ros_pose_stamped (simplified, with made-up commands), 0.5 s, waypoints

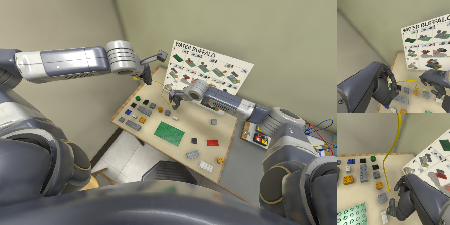R 481 24 85, -24 24 -94, 90 43 -11, 12, tips 17 28 106, 17 66 108, 6 43 74, -10 40 66, -22 39 59. L 479 128 272, 4 -17 -99, -97 -23 0, 0, tips 18 -40 107, 20 -51 108, 7 -45 63, -10 -43 56, -22 -42 50. Base. Camera 100 7 670, 49 5 -87, 9 -100 0
right_pose: {position: {x: 0.4810, y: 0.0241, z: 0.0853}, orientation: {x: -0.534, y: -0.827, z: -0.039, w: 0.168}}
right_gripper: {position: 0.0123}
right_thumb: {thumb_x: 0.0174, thumb_y: 0.0275, thumb_z: 0.1063}
right_index: {index_x: 0.0173, index_y: 0.0663, index_z: 0.1080}
right_middle: {middle_x: 0.0063, middle_y: 0.0433, middle_z: 0.0743}
right_ring: {ring_x: -0.0100, ring_y: 0.0403, ring_z: 0.0659}
right_little: {little_x: -0.0216, little_y: 0.0389, little_z: 0.0594}
left_pose: {position: {x: 0.4788, y: 0.1283, z: 0.2724}, orientation: {x: 0.781, y: -0.618, z: 0.066, w: 0.055}}
left_gripper: {position: 0.0000}
left_thumb: {thumb_x: 0.0181, thumb_y: -0.0401, thumb_z: 0.1069}
left_index: {index_x: 0.0200, index_y: -0.0513, index_z: 0.1082}
left_middle: {middle_x: 0.0065, middle_y: -0.0449, middle_z: 0.0628}
left_ring: {ring_x: -0.0100, ring_y: -0.0426, ring_z: 0.0558}
left_little: {little_x: -0.0218, little_y: -0.0418, little_z: 0.0504}
base: {forward: 0.0000, left: 0.0000, turn_left: 0.000}

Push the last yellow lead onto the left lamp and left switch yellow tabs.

right_pose: {position: {x: 0.4914, y: 0.0347, z: 0.0917}, orientation: {x: -0.394, y: -0.888, z: 0.040, w: 0.235}}
right_gripper: {position: 0.0126}
right_thumb: {thumb_x: 0.0170, thumb_y: 0.0272, thumb_z: 0.1067}
right_index: {index_x: 0.0170, index_y: 0.0664, index_z: 0.1080}
right_middle: {middle_x: 0.0063, middle_y: 0.0433, middle_z: 0.0744}
right_ring: {ring_x: -0.0099, ring_y: 0.0403, ring_z: 0.0663}
right_little: {little_x: -0.0212, little_y: 0.0389, little_z: 0.0588}
left_pose: {position: {x: 0.4967, y: 0.1289, z: 0.2730}, orientation: {x: 0.710, y: -0.699, z: 0.064, w: 0.063}}
left_gripper: {position: 0.0005}
left_thumb: {thumb_x: 0.0187, thumb_y: -0.0463, thumb_z: 0.1035}
left_index: {index_x: 0.0205, index_y: -0.0452, index_z: 0.1045}
left_middle: {middle_x: 0.0066, middle_y: -0.0447, middle_z: 0.0629}
left_ring: {ring_x: -0.0102, ring_y: -0.0428, ring_z: 0.0555}
left_little: {little_x: -0.0214, little_y: -0.0419, little_z: 0.0504}
